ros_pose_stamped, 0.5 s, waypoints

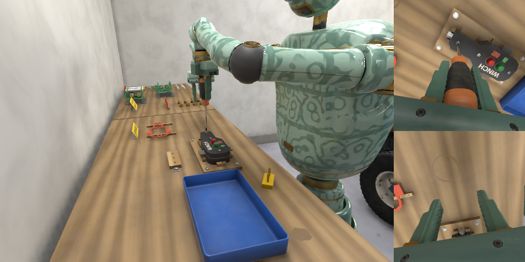R 400 -314 148, 0 0 -100, -100 -2 0, 50. L 427 -126 203, 0 1 -100, -32 95 1, 29. Base. Camera 611 670 375, -17 -92 -35, -98 20 -5
right_pose: {position: {x: 0.4000, y: -0.3144, z: 0.1485}, orientation: {x: -0.713, y: 0.701, z: 0.002, w: 0.001}}
right_gripper: {position: 0.0496}
left_pose: {position: {x: 0.4271, y: -0.1257, z: 0.2028}, orientation: {x: 0.160, y: -0.987, z: -0.005, w: 0.001}}
left_gripper: {position: 0.0290}
base: {forward: 0.0000, left: 0.0000, turn_left: 0.000}

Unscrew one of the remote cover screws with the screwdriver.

right_pose: {position: {x: 0.3997, y: -0.3143, z: 0.1485}, orientation: {x: -0.713, y: 0.701, z: 0.002, w: 0.001}}
left_pose: {position: {x: 0.4290, y: -0.1261, z: 0.2033}, orientation: {x: -0.406, y: -0.914, z: -0.006, w: -0.001}}
left_gripper: {position: 0.0000}
base: {forward: 0.0001, left: -0.0001, turn_left: 0.000}
